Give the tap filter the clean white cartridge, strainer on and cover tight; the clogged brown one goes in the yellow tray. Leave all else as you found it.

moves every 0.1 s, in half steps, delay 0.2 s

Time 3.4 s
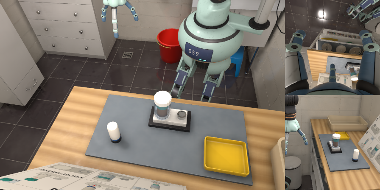C549 R467615450500600500584500446142t500418647i571541647m429541647e540507466

hold
B505499500
B518498500
B533496500
B543494500
B544494500
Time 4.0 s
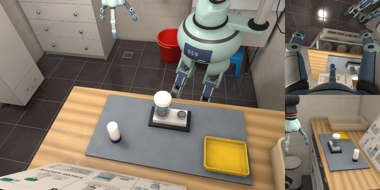C549 R465615448499600500584501446142t500418647i571541647m429541647e538507463

B535495500
B521497500
hold
hold
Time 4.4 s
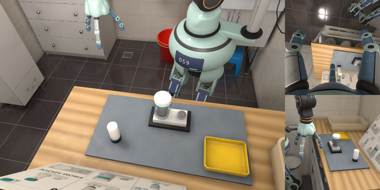C549 R452616433500600501584500446142t500418647i571541647m429541647e526507450

hold
hold
hold
hold
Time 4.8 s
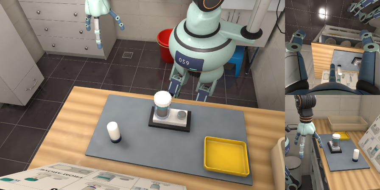C549 R453615434499600500584501446142t500418647i571541647m429541647e525507448

hold
R509500489500528500500t500505500i495497500m505497500
R519502473500558500500t500512500i490494500m510494500
R530502458500584500500t500511500i490494500m510494500
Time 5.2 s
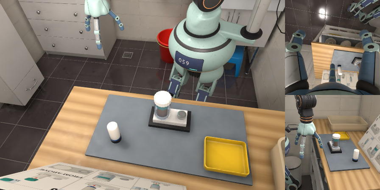C549 R453615433500600500583500444142t500418647i571541647m429541647e525507448

R538502449500600500500t500509499i491495499m509495499
R545504438500608500500t500506500i491495500m509495500
R551506430499612498500t500505500i490495500m510495500
R553506426499612498500t500506500i490494500m510494500
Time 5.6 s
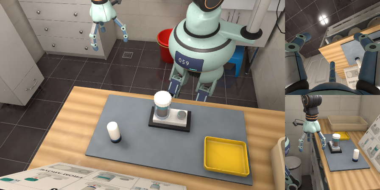C549 R460616423499600501530501405118t500432647i558533647m442533647e529506447

R554504428500610500500t500507500i490494500m510494500
R553504429500608500500t500508500i491495500m509495500
R553506429497608500500t500508500i496498500m504498500
R553506426497612500500t500508500i497498500m503498500
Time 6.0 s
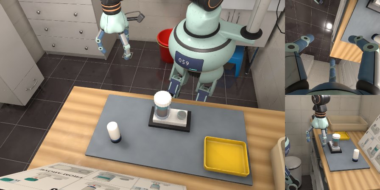C549 R472617407499600501449501414094t500440647i546526647m454526647e533505444

R553504426499612498500t500509500
R553504426499610498500t500504500i489494499m511494499
R553506426497610500500t500503500i499500500m501500500
R554506428498608501500i501501500
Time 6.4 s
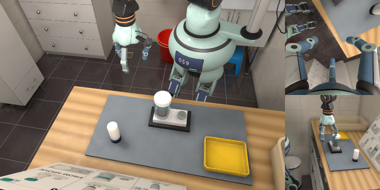C549 R483618391499600501402500481081t500451647i542524647m458524647e535505440

R554504428500610500500m496502500
R551504428499610498500i502501500
R551506430497610500500
R546506440497610500500
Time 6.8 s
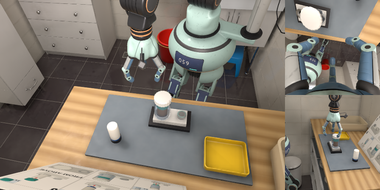C549 R495619375499600501420499560078t500452647i540524647m460524647e537507434

R538504449499608498500
R527502461499592498500
R518502474500570500500
R510500487500540500500
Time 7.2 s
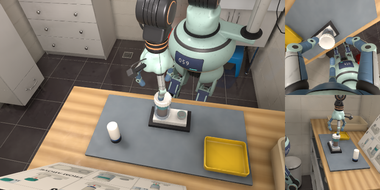C549 R504620362500600501488499599078t500452647i541524647m459524647e537510428

hold
hold
R500500500500500500500
hold
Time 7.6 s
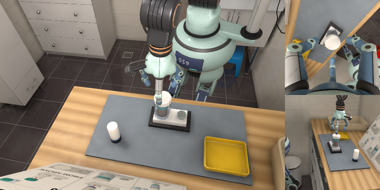C549 R506620360500600500512500599078t500452647i541524647m459524647e538510426

hold
R507520505
R512540508
R511546504
R506540500498498501500
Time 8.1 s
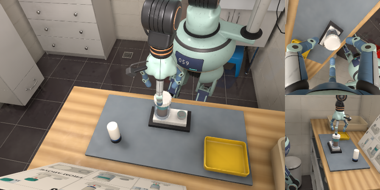C549 R507623360500600501513499599078t500452647i541524647m459524647e538511425

R501532502
R500522503
R500510500
hold
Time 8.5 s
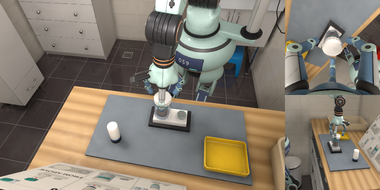C549 R508631361500600500512500599078t500452647i541524647m459524647e536513422

hold
hold
Rt500512500i490494500m510494500
hold
Rt500512500i490494500m510494500
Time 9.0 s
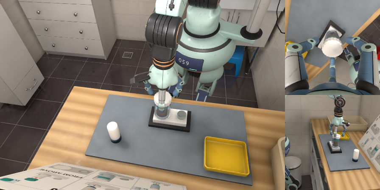C549 R508632361500600500512500599078t500453647i540524647m459523647e536513421

Rt500504499i495497499m505497499
Rt500513496i484491495m516491495
Rt500523491i472484486m529483486
Rt500530487i465480479m536479479
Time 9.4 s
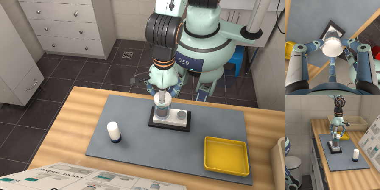C549 R508632361500600500512500599053t500466646i530517646m469518646e536513421

hold
R500498500500484500500i466480480m535480480
R500498500500456500500t500528488
R498498501500428500500i467479481
R501498502500404500500i469478481m538484480
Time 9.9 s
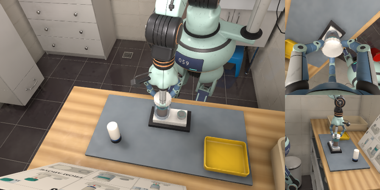C549 R508632361500600500502500600050t500467646i527518645m469515646e536513421

R501498502500392500500
R501498502500386500500
R498500501500384500500
R498498501500388500500
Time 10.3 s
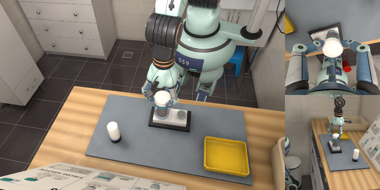C549 R508632361500600500435500576050t500467646i528517646m469516646e536513421

R498498501500388500500
R498500501500386500500
R498500501500386500500
R498500501500388500500
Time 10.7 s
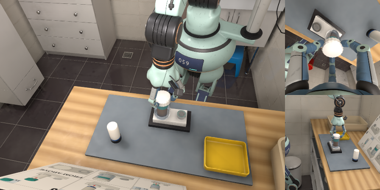C549 R508632361500600500400500500050t500467646i528517646m470516646e536513421

R498500501500388500500i468478481
R499500498500386500500
R499500498500388500500
R499500498500386500500
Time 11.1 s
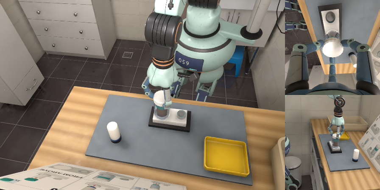C549 R508632361500600500427500432050t500467646i529517646m470517646e536513422

R499500498500386500500
R499500498500386500500
R500500500500386500500i466480480
R500500500498388501500
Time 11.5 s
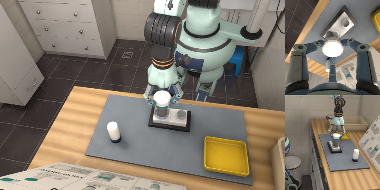C549 R508632361500600500503500400050t500467646i529516646m471517646e536513421

R500500500498386501500
R499500498500386500500
R499500498500386500500
R500500500500388500500
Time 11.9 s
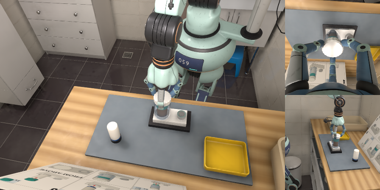C549 R508632361500600500584500446050t500467646i530516646m471517646e536513421

R500500500500388500500
R500500500500388500500
R500500500500398500500
R500500500500414500500
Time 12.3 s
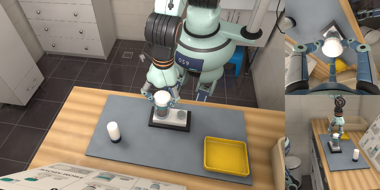C549 R508632361500600500598500519050t500467646i530516646m471517646e536513421

R500500500500442500500
hold
R500500500500494500500i465480480m534480480
hold
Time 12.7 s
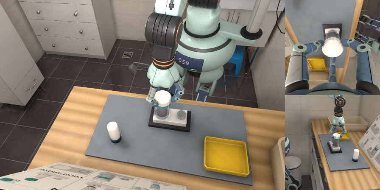C549 R508632361500600500567500574050t500467646i529516646m471517646e536513421

hold
R500500500500504500500t500515496i481489493m519489493
Rt500501500i500500501m501500500
R500500500500506500500t500498500i502501500m498501500
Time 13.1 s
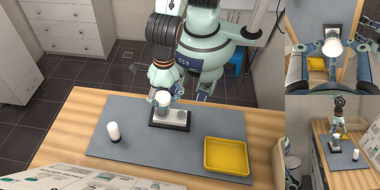C549 R508632361500600500567500575050t500467646i529516646m471517646e536513421

R497502500500512500500t500496500i503502500m497502500
R500502500500532500500t500493500i505503500m494503500
R500500500500556500500t500493500i505504500m494503500
R500498500500582500500t500496500m496502500
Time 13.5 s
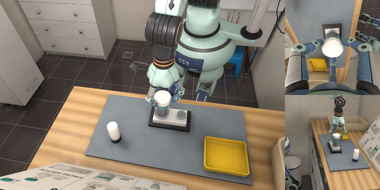C549 R508632361500600500573500569058t500463646i532518646m468519646e536513421

R500498500500600500500
R500500500500606500500
R501500502500608500500
R500500500500608500500
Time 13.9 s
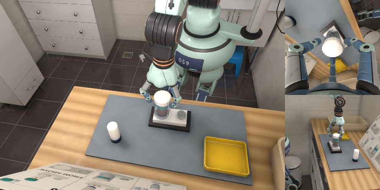C549 R508631361500600500599500510068t500458646i537521646m464522646e536513421

R502498499500608500500
R500500500500610500500
R500500500500608500500
R500500500500610500500
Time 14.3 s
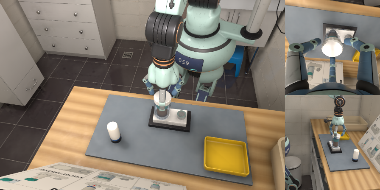C549 R508631361500600500576500434068t500458646i537521646m464522646e536513422

R500500500500608500500
R500500500500608500500
R500500500502608499500
R500500500500608500500
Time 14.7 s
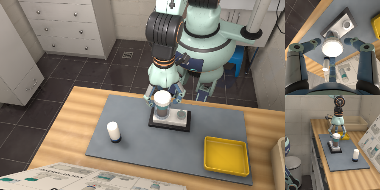C549 R508631361499600500502500400068t500458646i537521646m464522646e536513422

R500500500500608500500
R500500500500608500500
R500500500500604500500
R500500500500588500500
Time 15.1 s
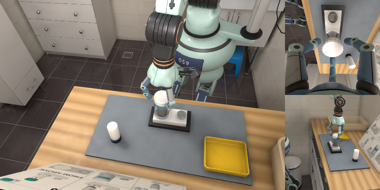C549 R508631361500600500428500431068t500458646i537521646m464522646e536513421

R500500500500568500500
R500500500500540500500
R500500500500514500500
hold
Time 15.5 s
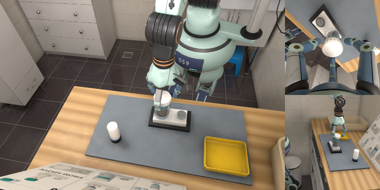C549 R508631361500600500401500484068t500458646i537521646m464522646e536513421

hold
R500500500500498500500t500510500i491495500m508495500
R500500500500496500500t500507499i491494498m509494498
R500500500500496500500t500503500i497498500m503498500
R500500500500496500500t500500501i499499500m500500501
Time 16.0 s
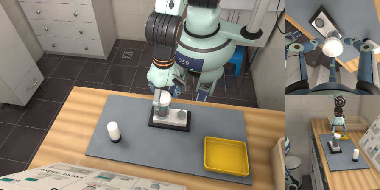C549 R508631361500600500401500486065t500460646i535521646m465521646e536513421

R500500500500496500500t500513497i485492496m515492496
R500500500500490500500t500524492i471483487m529483487
R500500500500468500500t500530487i465479480m536479480
R500500500500444500500t500528488i467480481m534481481
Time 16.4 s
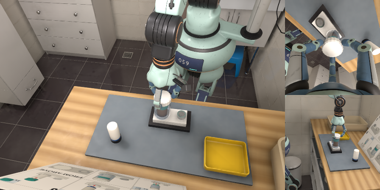C549 R508631361500600500401500483053t500465646i530517646m470518646e536513421

R500498500500418500500t500525489i469481483m532483483
R500498500500402500500t500524491i471482485m530484485
R500498500500394500500t500523491i472483486m529485486
R500498500499392498500t500522491i473483486
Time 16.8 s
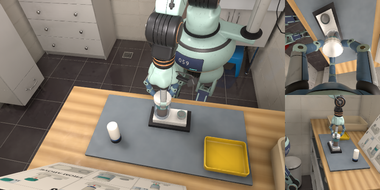C549 R508631361500600500417500445051t500467646i529517646m470516646e536513421

R500500500499394498500m528485486
R500500500500394500500t500522492
R500498500500390500500m528485487
R500500500500392500500
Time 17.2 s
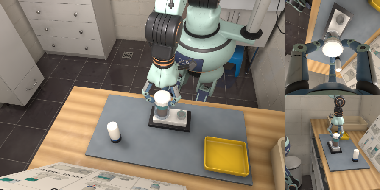C549 R508631361500600500472500404051t500467646i529517646m471517646e536513422

R500500500500392500500
R500500500500392500500
R500500500500390500500
R500500500500392500500
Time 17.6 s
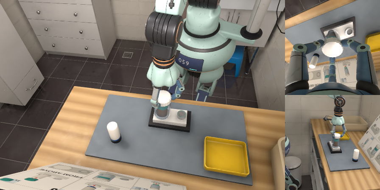C549 R508631361500600500559500420051t500467646i529517646m471517646e536513422

R500500500500392500500
R500500500500392500500
R500500500500392500500
R500500500500396500500
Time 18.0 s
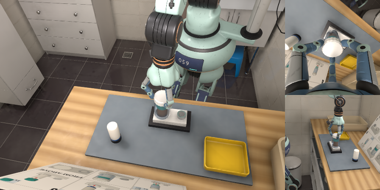C549 R508631361500600500598500480051t500467646i529517646m471517646e536513422

R500500500500410500500
R500500500500430500500
R500500500500462500500
hold
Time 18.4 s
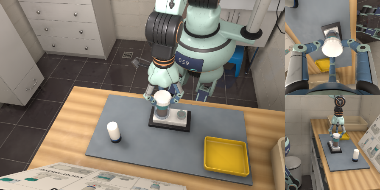C549 R508631361500600500578500562051t500467646i529517646m471517646e536513422

Rt500521492i474483487m528486487
hold
Rt500516494i480487491m522489491
R500500500500502500500t500506499i493495498m508496498
R500500500500504500500t500499500i501501500m499500500
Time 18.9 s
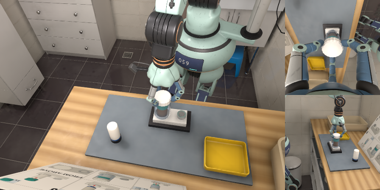C549 R508631361500600500567500574051t500467646i529517646m471517646e536513422

R500500500500504500500t500497500i502502500m497501500
R500502500500510500500t500496500i503503500m496502500
R500500500500532500500t500493500i506504500m494503500
R500500500500556500500t500495500
